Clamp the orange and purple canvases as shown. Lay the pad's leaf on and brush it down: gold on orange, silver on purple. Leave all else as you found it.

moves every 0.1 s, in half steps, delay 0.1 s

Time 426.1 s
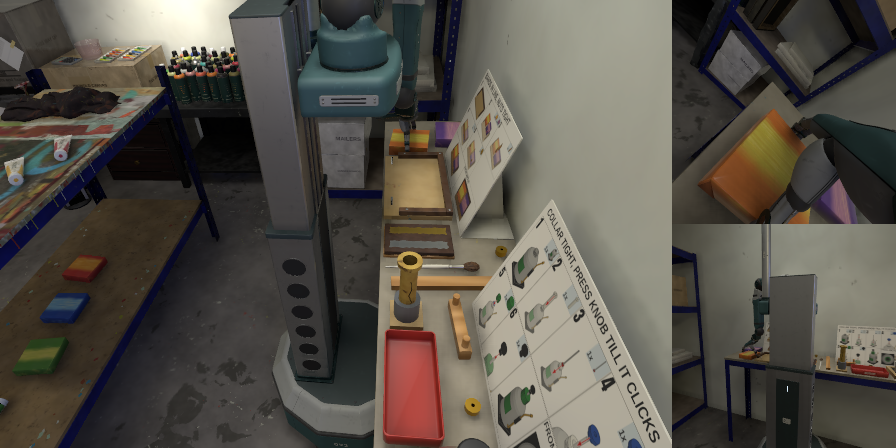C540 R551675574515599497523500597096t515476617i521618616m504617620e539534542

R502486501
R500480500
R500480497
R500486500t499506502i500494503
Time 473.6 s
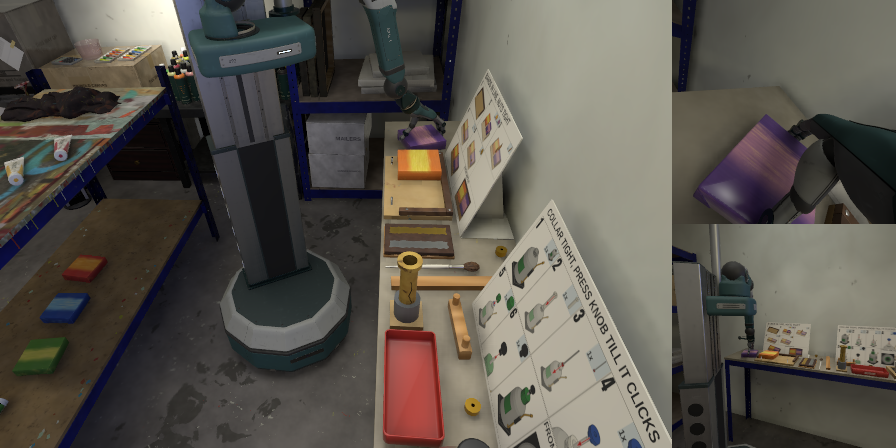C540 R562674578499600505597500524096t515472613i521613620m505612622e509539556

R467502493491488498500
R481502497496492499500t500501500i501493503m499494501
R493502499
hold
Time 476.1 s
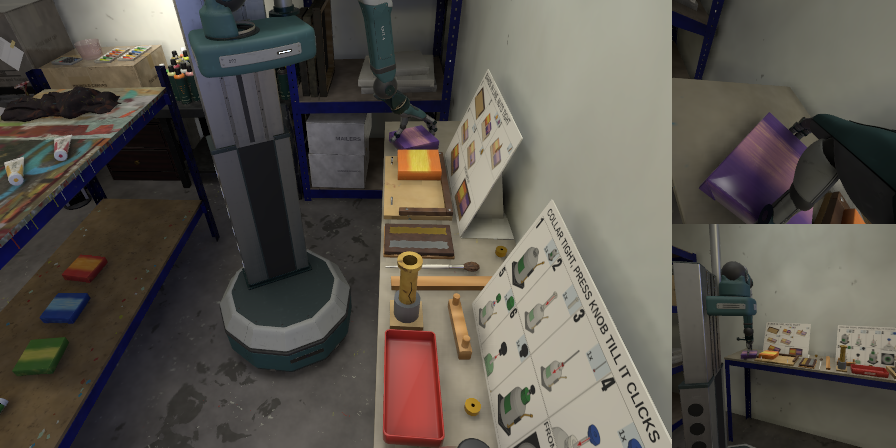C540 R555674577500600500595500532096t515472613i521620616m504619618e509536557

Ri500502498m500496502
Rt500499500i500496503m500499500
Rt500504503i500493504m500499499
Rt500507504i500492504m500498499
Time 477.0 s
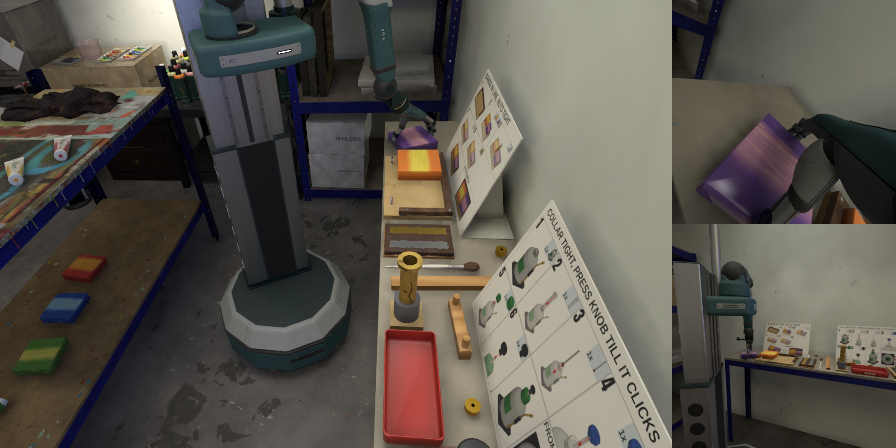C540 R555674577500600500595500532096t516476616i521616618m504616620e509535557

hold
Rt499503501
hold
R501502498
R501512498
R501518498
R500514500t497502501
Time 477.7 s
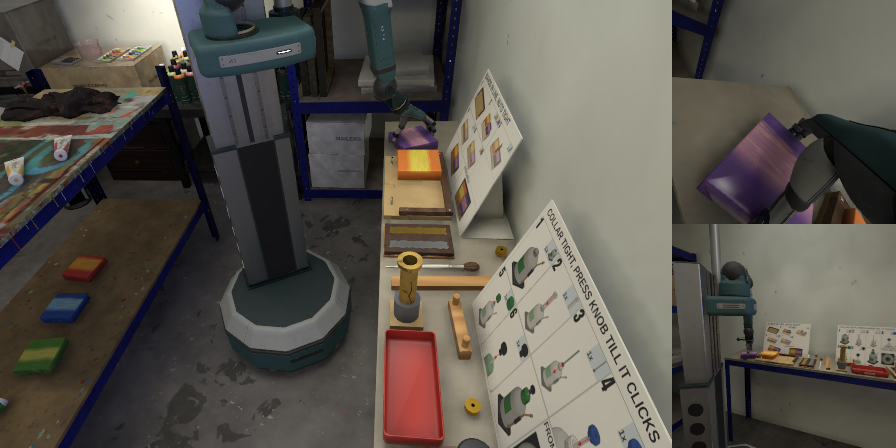C540 R555674577500600500595500532096t516476617i521617617m504616620e509536557

R500506500
R500496500
R500488500
R500478500
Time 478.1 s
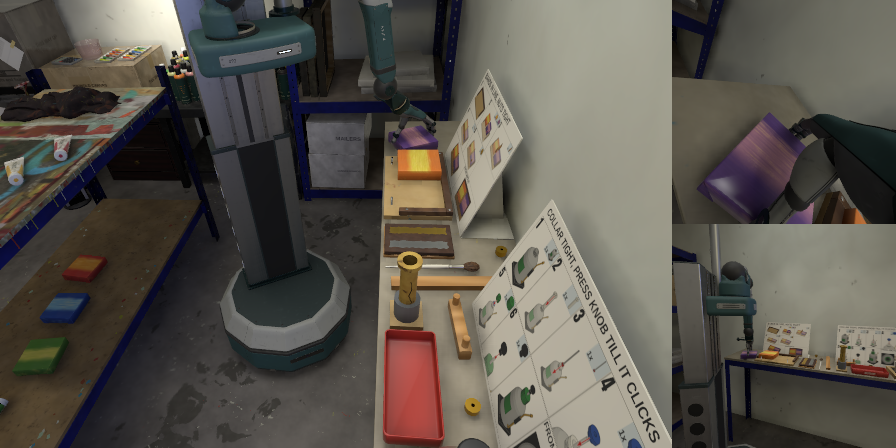C540 R555674577500600500595500531096t515476617i521616618m504616620e509536557

R500470500
R500462500t499504501i500491504m500492502
R501454498t501507503m500497502
R502442494t502507503
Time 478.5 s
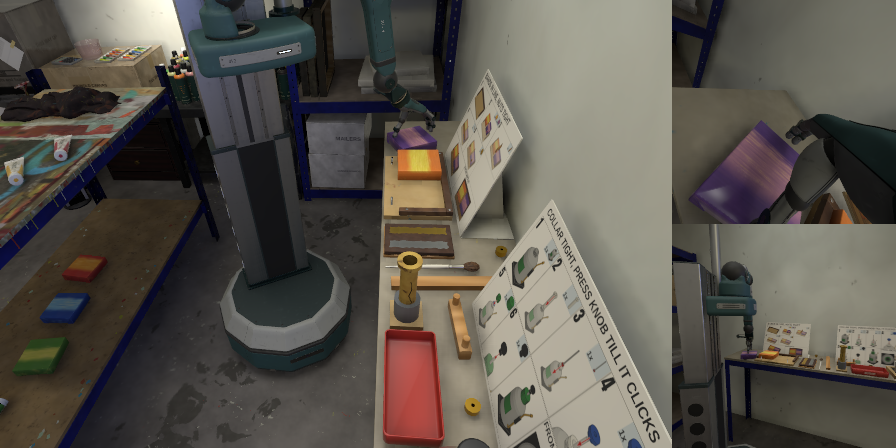C540 R555667577500600500595500532096t514479618i521608621m504609622e508531557

R501436483500502500500t501501501i500503500m500499502
R498452452498508499500t501502502i500503500m500498502
R496476421497512500500t500502502i500501501m500497502
R497494435497510500500t500504503i500497502m500496501
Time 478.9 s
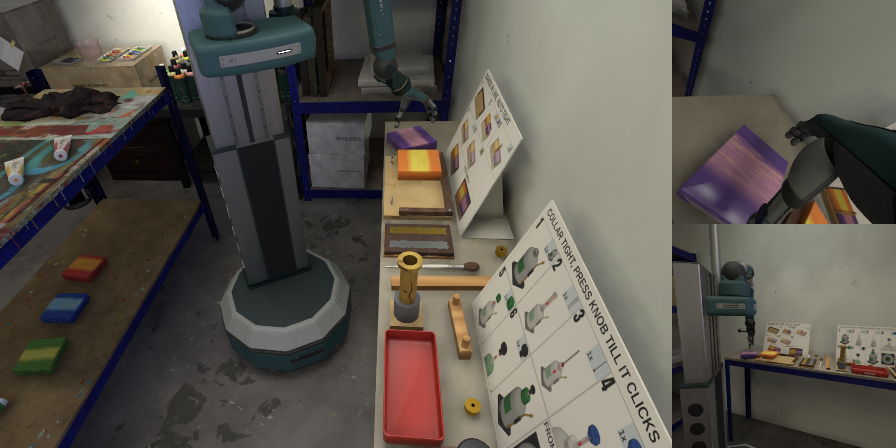C540 R555657570501600499596499528096t515483621i521609622m504607625e507519554

R499498470t500505502i500495502m500496500
Rt500506502i500494502m500495500
Rt500506502m500495500
Rt500508502i500499501m500495500
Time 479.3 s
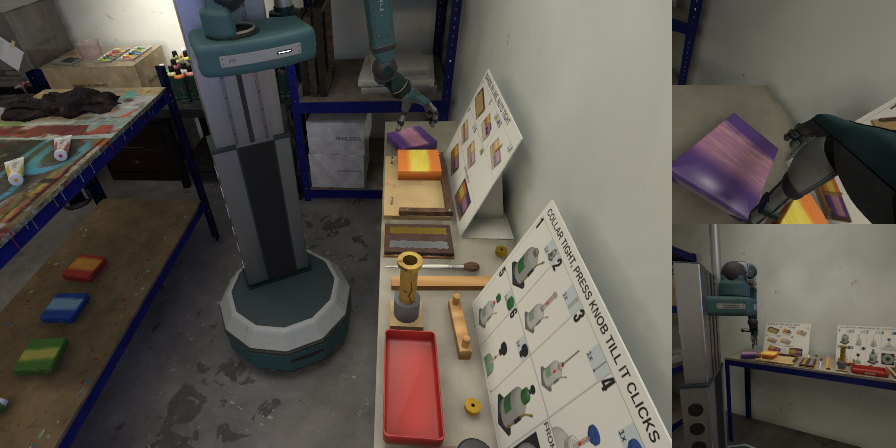C540 R554656564501600498597500525096t515489623i521604624m504602625e507518550

Rt500506501i500492501m500495500
R499500502t500504500i500493501m500495500
R499500504t500503499m500495500
R499500489500502500500t500503499i500497499m500495500
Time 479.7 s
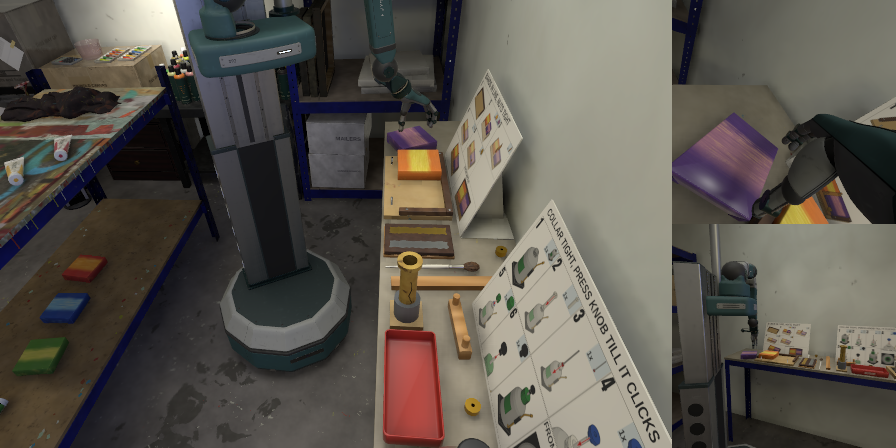C540 R554656564501600498597500525084t515497625i521596626m504595625e507518549

R498500446498508499500t500504500i500497500m500495500
R494498407496514499500t500506500i500496500m500495500
R493498390496518499500t500506500i500495500m500495500
R492498387496518499500t500505500m500495500
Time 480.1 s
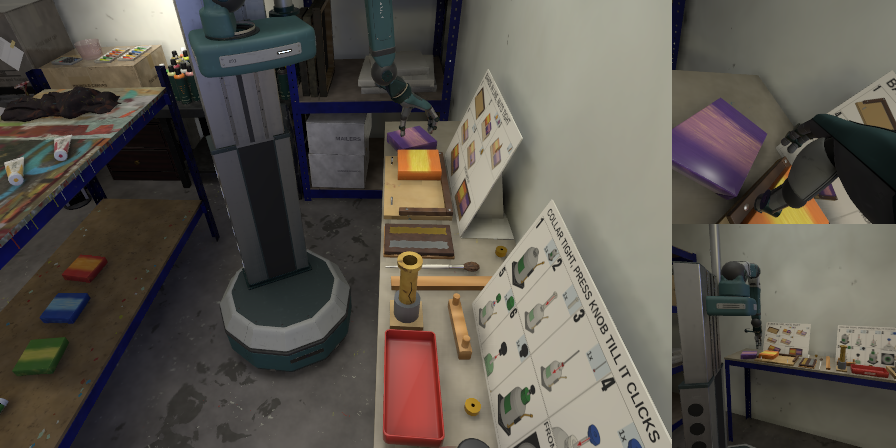C540 R554656552501600496598500518074t516502624i521592626m505589625e508517544

R492498387494518501500t500505500i500496500m500495500
R491498386494518501500t500506500i500495500m500495500
R488500386493518499500i500495500m500495500
R488500386493516499500t500505500i500495500m500495500
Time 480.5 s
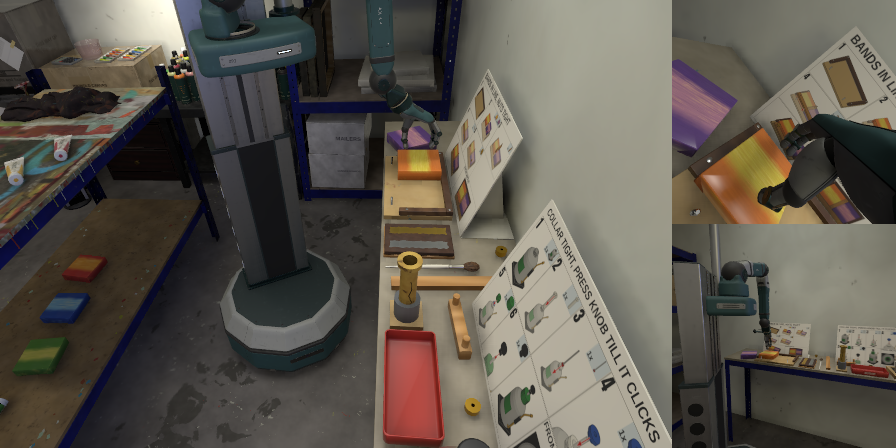C540 R552656529500600493600500505061t516509624i521586625m505583625e509516530

R490500387493516499500t500505500i500495500m500495500
R490498393493514499500i500495500m500495500
R490500406494512501500t500504500i500495500m500495500
R490502421494510501500t500504500i500495500m499495500
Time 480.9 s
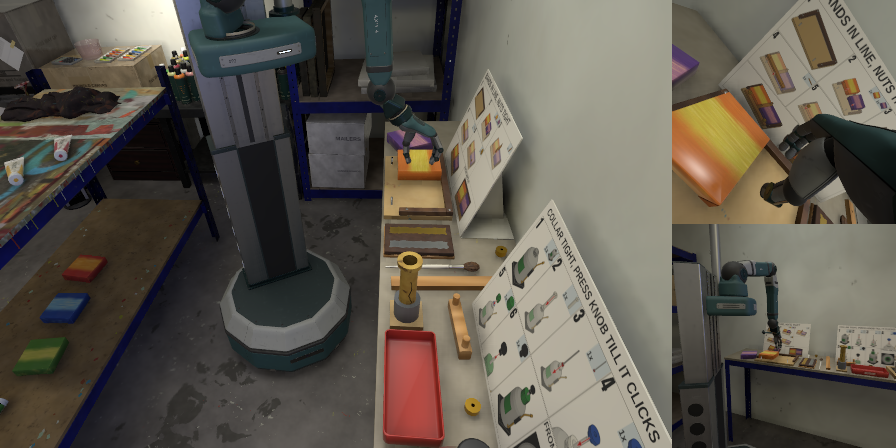C540 R550656507500599488600499495050t516514624i521580625m505577625e508516516

R491506435494506501500t500504500i500495500m499495500
R491516451494504501500t500504500i500495500m500495500
R494540469t500504500i500495500m500495500
R497556487t500504500i500495500m500495500
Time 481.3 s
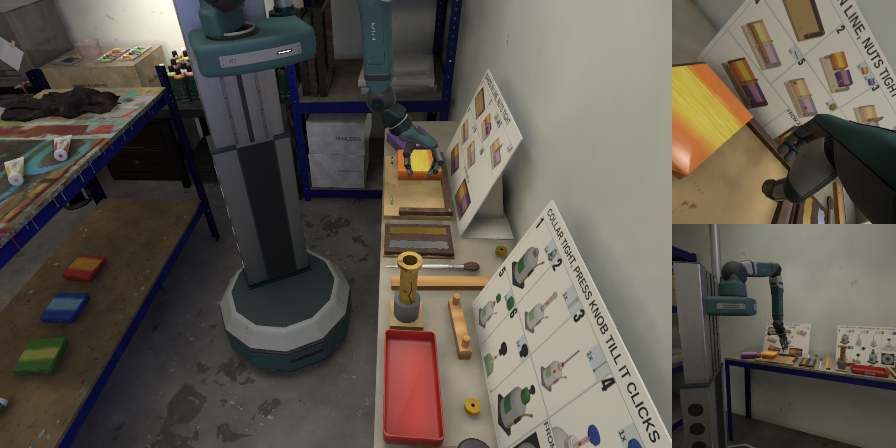C540 R548658496499599485599500490039t516518624i521574625m504570625e506518507

R500554497t500504500i500495500m500495500
R500542500t500504500i500495500m500495500
R498532499t500504500i500495500m500495500
R498522499t500504500i500495500m500495500
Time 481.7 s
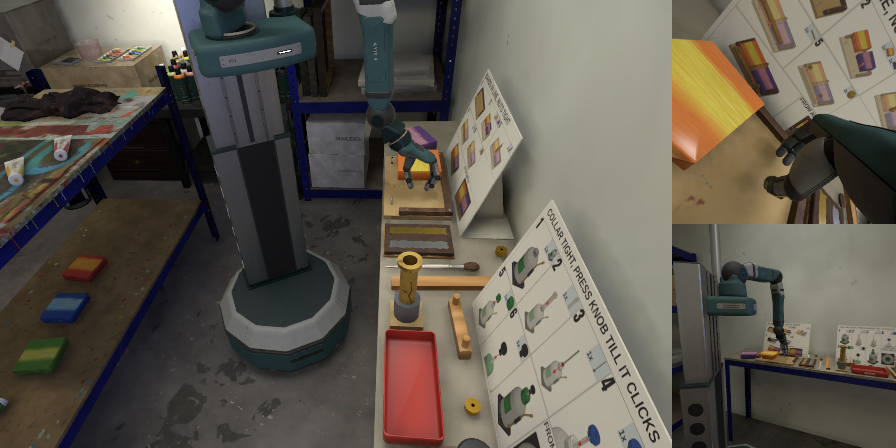C540 R548669495499599485599500490028t516523624i521568626m504564625e508528506

R500512500t499504500i500494500m500495500
Rt499504500i500494500m500495500
Rt500505500i500494500m500495500
Rt500505500i500494500m500495500
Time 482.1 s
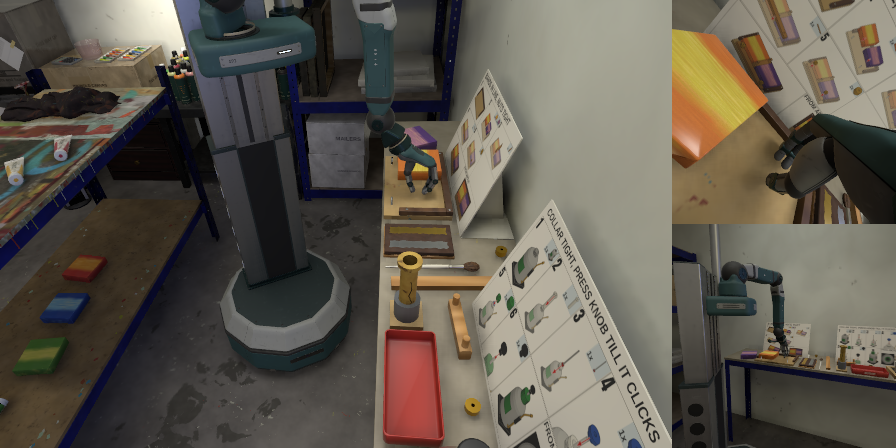C540 R548671495499599485599500490017t515528624i521561626m504558625e508531506

Rt500505500i500494500m500495500
Rt500505500i500494500m500495500
Rt500505500i500494500
R498498499t500501500i501500500m500505500
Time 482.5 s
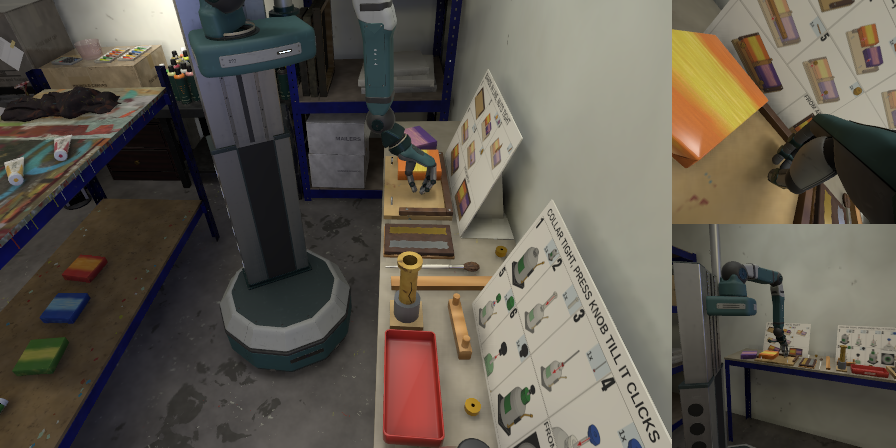C540 R548671495499599485599500490004t515534624i521554626m504552626e508531506

R496486499t500487500i500520500m500516500
R494468501t500474500i500529500m500529501
R492452504t500465500i500539498m500537500
R489446507t500467499i500539496m500539499
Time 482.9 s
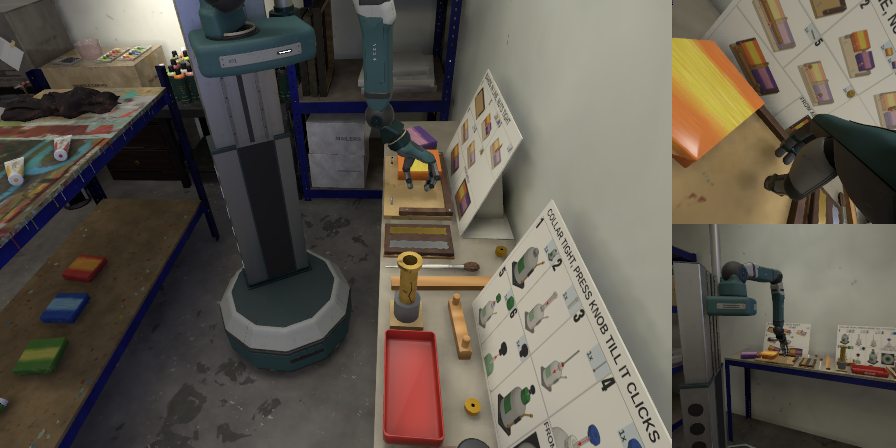C540 R547667495499599484599500490041t515518625i521574627m504573626e508528506

R491454524502498501500t500467493i500535491m500535493
R496468546503494500500t500469488i500535482m500536483
R499484564504490501500t499473483
R502496572504488501500t499484488i500514489
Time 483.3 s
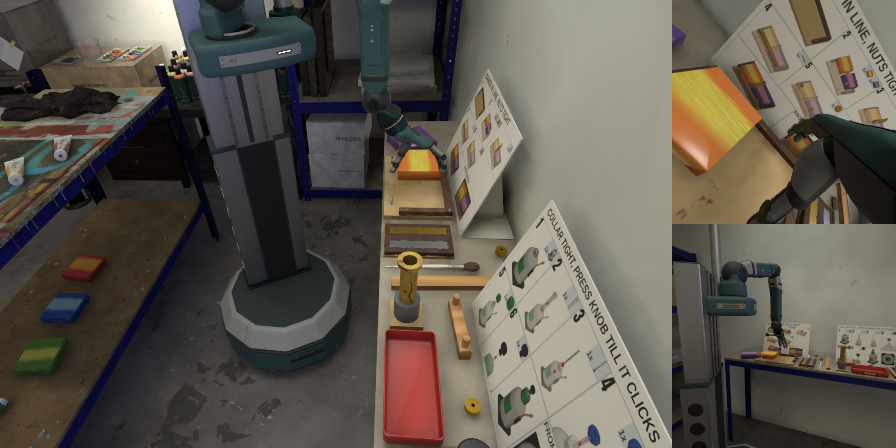C540 R546658502499599486600500493096t515476617i521621614m504621616e507519509

R504500576504488501500t500493493m500506495
R504502579506488499500t501498497
R504500579506488499500
R503502581504488501500
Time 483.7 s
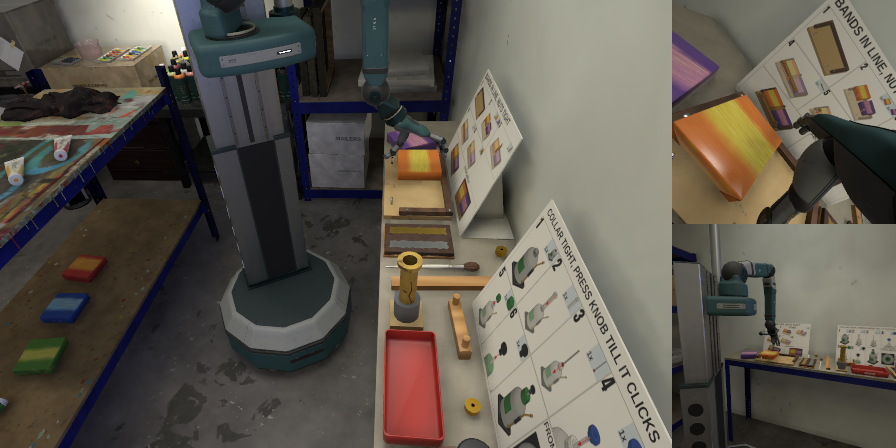C540 R547658517500599489600500501096t515464607i521630607m504630608e509518519

R505502582504488501500
R505502582504488501500
R503500581504488501500
R503500581504488501500
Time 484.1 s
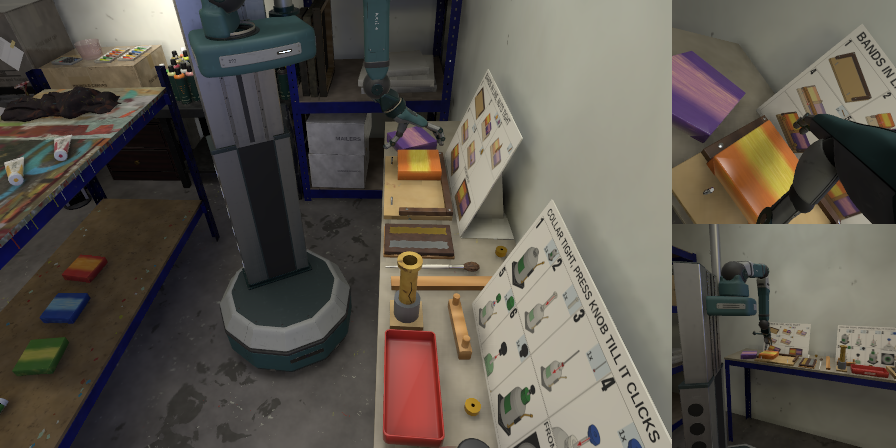C540 R548659533500600492599501510096t516464607i521630607m504630608e510518529

R503500581506488502500
R504502579506488502500
R504500579504490501500
R503500581504488501500
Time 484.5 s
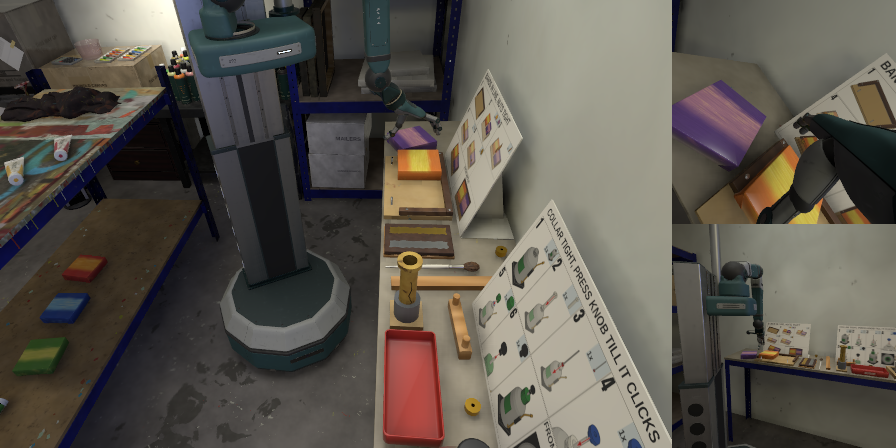C540 R549659549500600495598501519096t516464607i521630607m504630608e509518540

R504504579504488501500
R504510576504490501500
R504520571504490501500
R503530565503488500500
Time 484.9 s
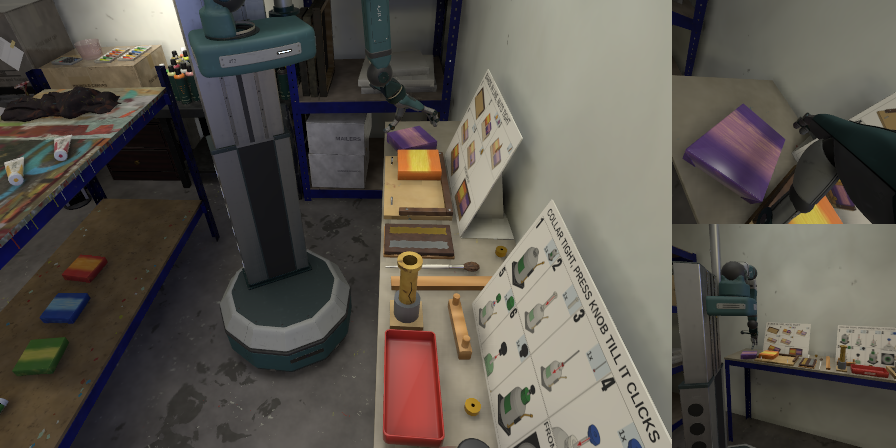C540 R550660564499600498596502526096t516464607i521630607m504630608e508520549

R502534554500490500500
R502530541500492500500
R502516525
R501506511
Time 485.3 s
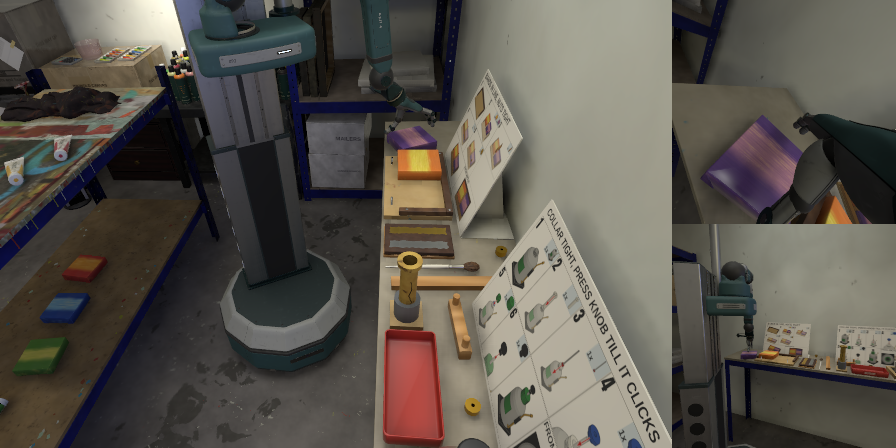C540 R551667574499600498594502533096t516464607i521630607m504630608e508527556

R499500504
hold
R497500500500500500500
hold
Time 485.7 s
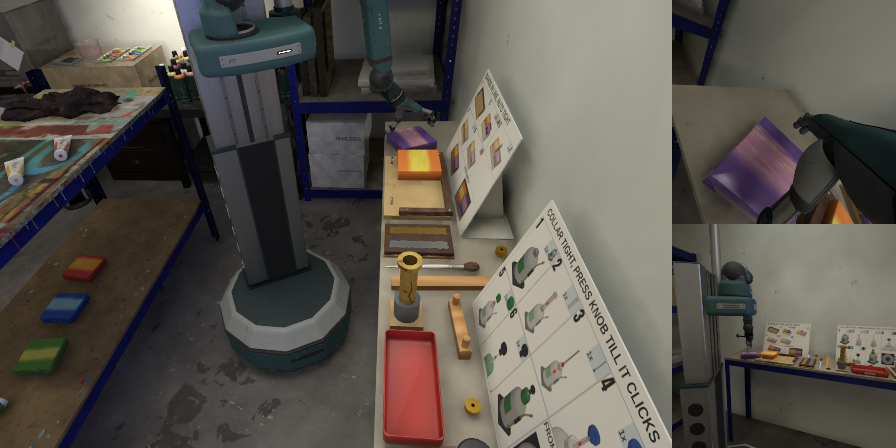C540 R551667575499600498594502533096t516464607i521630607m504630608e508528557

R500500500
R503510500
R504522501
R504528501
R502526501
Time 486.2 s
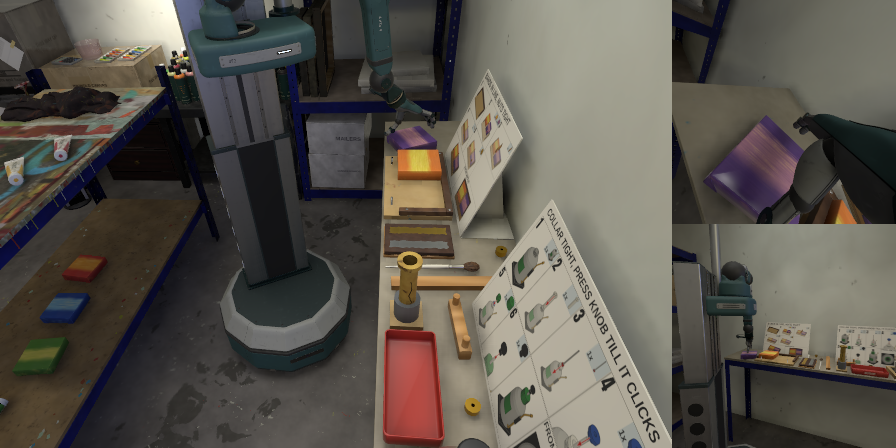C540 R551669575499600498594502533096t516464607i521630607m504630608e508530557

R497522500
R497518500
R498512499
hold
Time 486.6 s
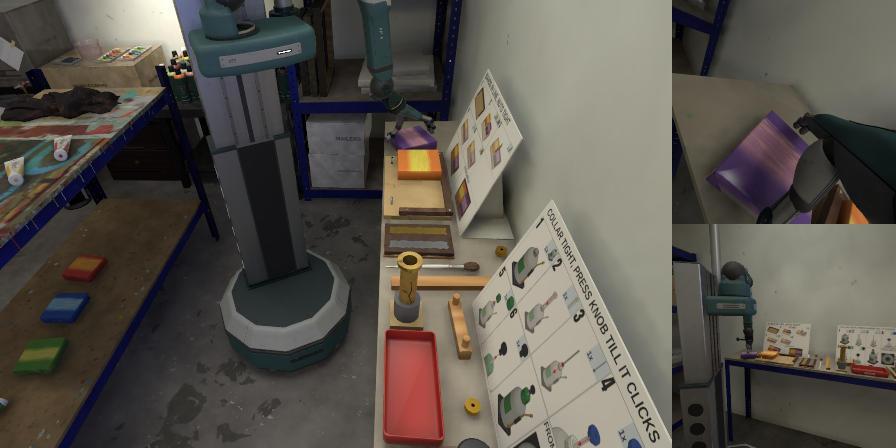C540 R551674575499600498594502533096t516464607i521630607m504630608e508535558

hold
hold
Rt499505505i500495505m500495505
hold
Ri500494504m500495504
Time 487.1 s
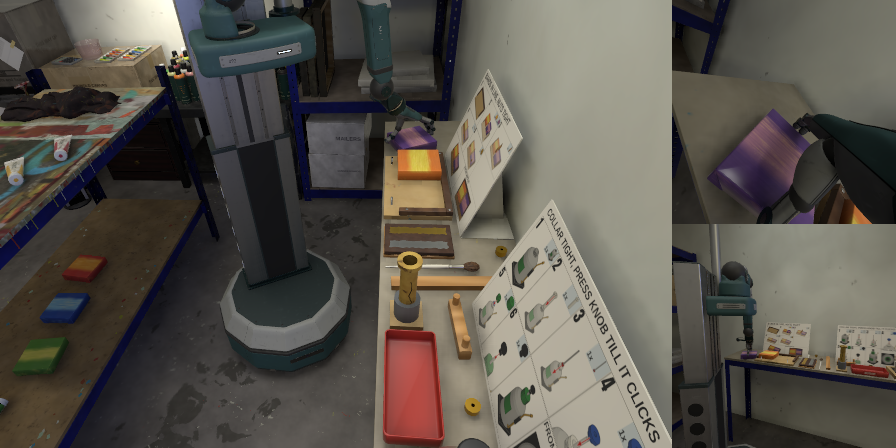C540 R551675575499600498594502533096t515466609i521628609m504628610e508535557

Rt500503502i500500499m500494504
Rt501503502m500494504
Rm500498502
Rt500502502m500501499
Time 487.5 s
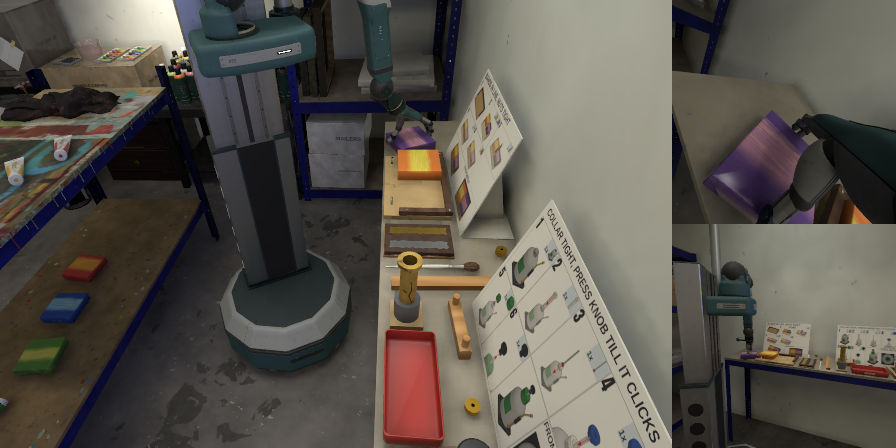C540 R551675575499600498594502533096t515471613i521626610m504622615e508535557

Rt500502502
Rt500502502
Rt500497498m500499501
Rt500497498i500498502m500498502
Rt500502501i500496504m500495504
Ri500496504m500495504
Ri500495504m501500500
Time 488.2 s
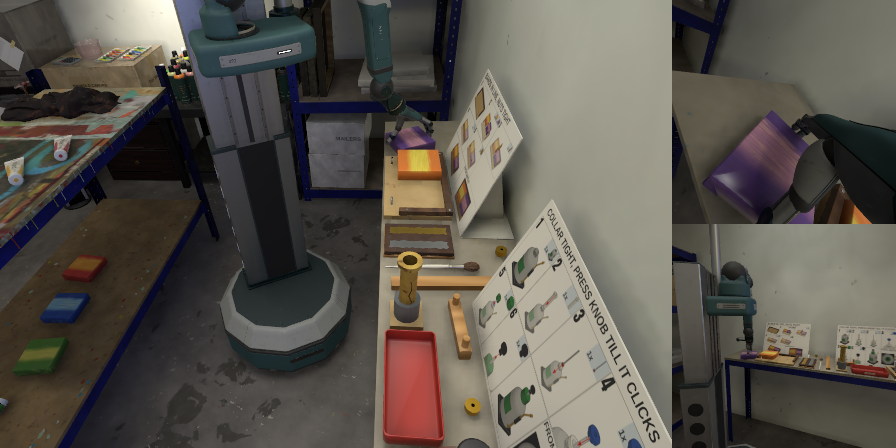C540 R551675575499600498594502533096t515471614i521625611m504622616e508535557

Rt500502501i500494505
Ri500494504m500502498
Rt500497498i500498501m500498501
hold
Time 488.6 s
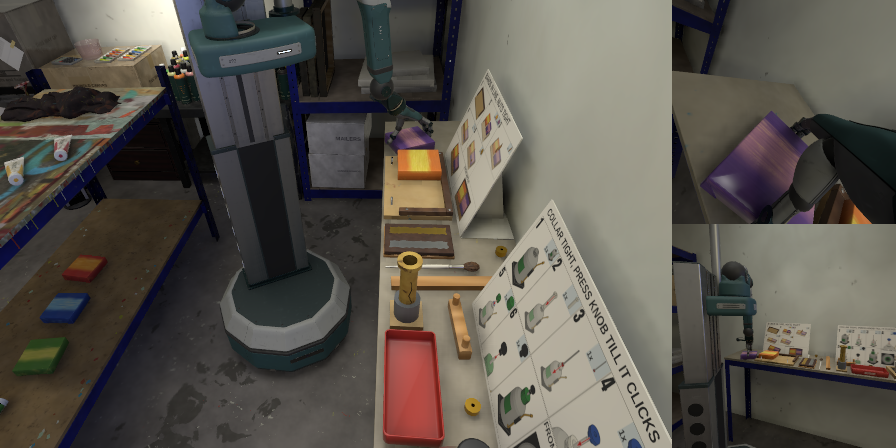C540 R551675575499600498594502533096t515475616i521620616m504622616e508535557

hold
Rt499500500i500499501m500498501
Rt500501500
hold
Rt500501500i500498501m500499501
Ri500499500
R500496500t500496498i500503497m500504497
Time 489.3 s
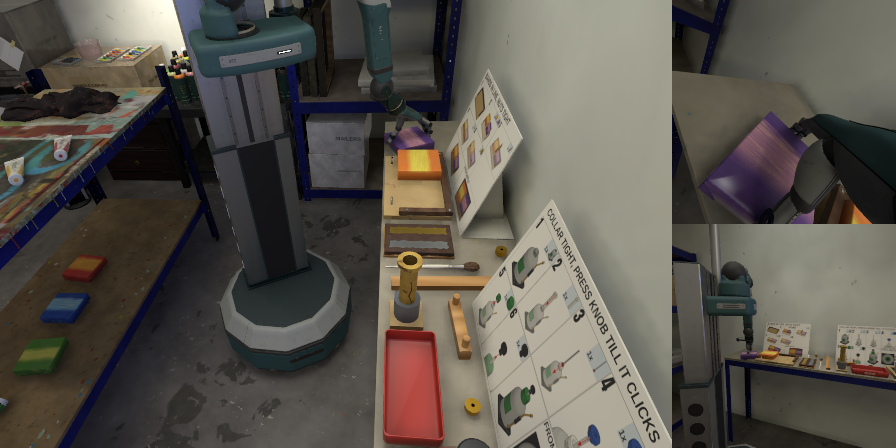C540 R551675575499600498594502533096t515474614i521620616m504618618e508535557

R500492500t500493495i500508493m500507494
R500490500t500491492i500510492m500511491
R500492500t500494494i500507494m500509493
R498494499
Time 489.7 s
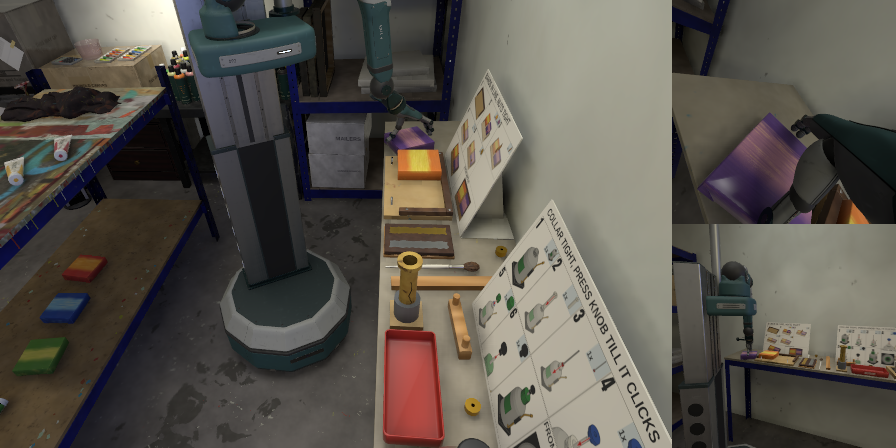C540 R551673575499600498594502533096t515466609i521626610m504625613e508534557

hold
hold
R499500502
hold
hold
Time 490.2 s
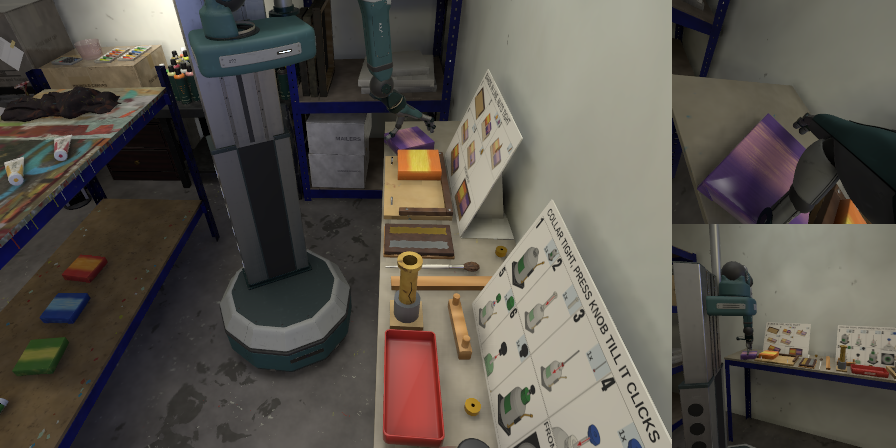C540 R551673575499600498594502533096t515464607i521629607m504631608e508533557

R493500496
R484498494
R481498495500502503500
R481500495
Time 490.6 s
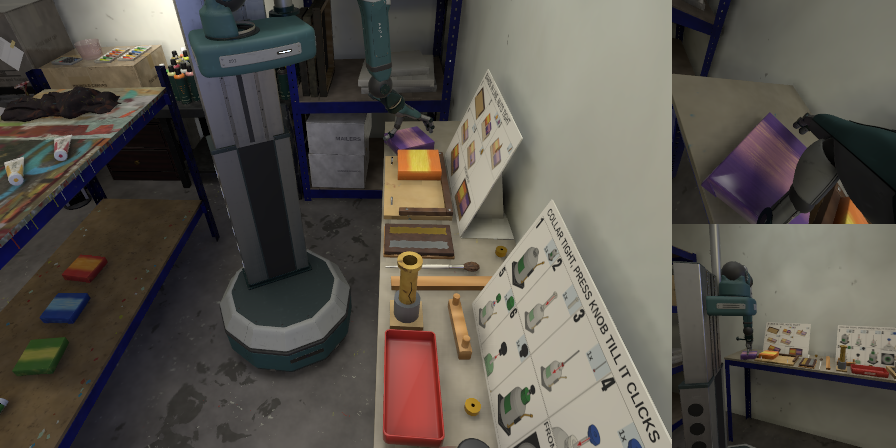C540 R549673575499600498594502533096t515464607i521629607m504631608e508533557

R488506495
R494508498
hold
hold
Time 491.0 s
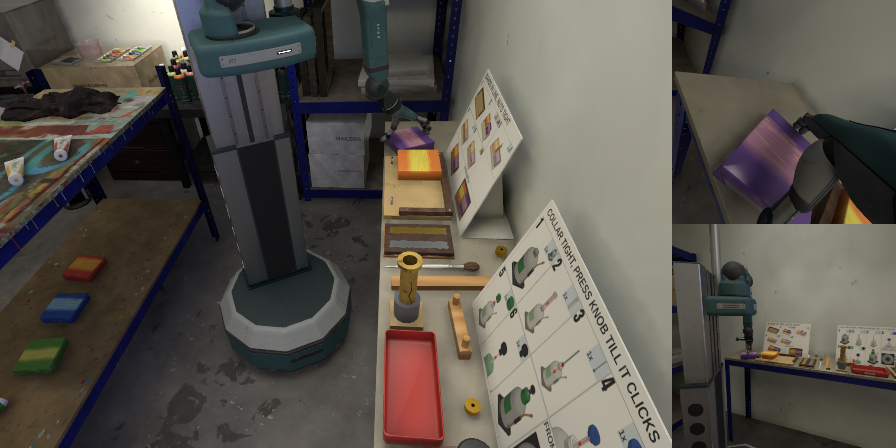C540 R547673574498600498595503532096t515464607i521629607m504631608e508533557

R500502500m500499500
hold
Rt500504504i500494505m500493505
Rt500512510i500488510m500488511
Rt500512509i500488510m500488510
